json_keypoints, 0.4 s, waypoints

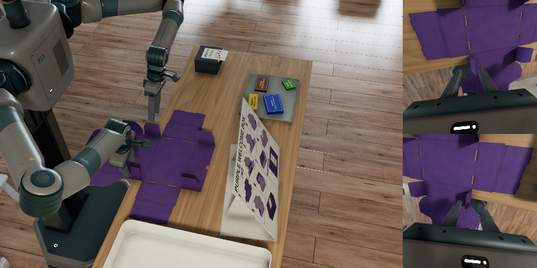R 418 -154 102, -10 22 -97, -1 -98 -22, 50. L 415 125 102, -10 -22 -97, 3 -98 22, 50. Base. Camera 984 -1036 1345, -21 65 -73, 96 26 -4
{"right": {"points": [430.1, -180.4, 218.6, 418.6, -119.9, 109.8, 417.8, -188.6, 94.4]}, "left": {"points": [427.3, 151.2, 218.2, 416.4, 90.9, 109.4, 414.3, 158.8, 94.2]}, "base": [0.0, 0.0, 0.000]}

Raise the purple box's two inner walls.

{"right": {"points": [435.4, -185.8, 220.0, 423.6, -129.1, 109.2, 423.0, -198.3, 96.2]}, "left": {"points": [431.4, 157.0, 220.1, 420.9, 100.6, 109.2, 418.8, 168.9, 96.4]}, "base": [0.1, 0.0, 0.000]}
